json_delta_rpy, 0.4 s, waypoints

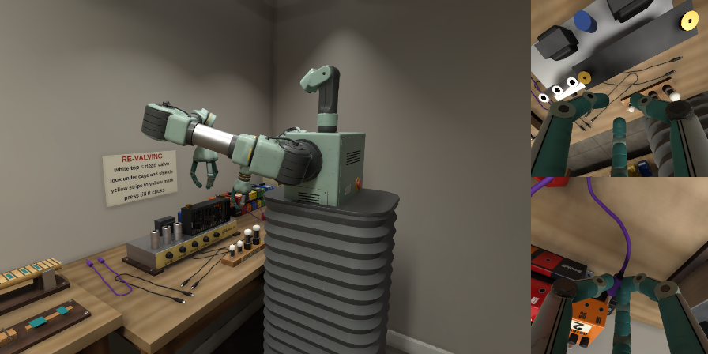R 547 -188 87, 25 -2 -97, 12 99 1, 5, tips 0 -16 144, 8 5 142, -1 6 144. L 454 123 265, 0 0 -100, 4 -100 0, 31, tips 0 24 147, 20 -12 146, -20 -12 146. Base. Camera -317 886 482, 54 -82 -17, -84 -55 1

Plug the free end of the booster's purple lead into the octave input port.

{"right": {"position": {"x": 16.7, "y": 0.4, "z": -0.1}, "rotation": {"roll": 0.2, "pitch": 3.7, "yaw": -1.6}, "grip": 0.28, "thumb": {"thumb_x": 0.0, "thumb_y": 33.7, "thumb_z": -23.8}, "index": {"index_x": -33.7, "index_y": -19.7, "index_z": -34.6}, "middle": {"middle_x": 33.3, "middle_y": -25.3, "middle_z": -42.8}}, "left": {"position": {"x": -0.1, "y": 0.1, "z": 0.0}, "thumb": {"thumb_x": 0.0, "thumb_y": 0.2, "thumb_z": 0.2}, "index": {"index_x": 0.3, "index_y": -0.1, "index_z": 0.1}, "middle": {"middle_x": -0.3, "middle_y": -0.1, "middle_z": 0.1}}}
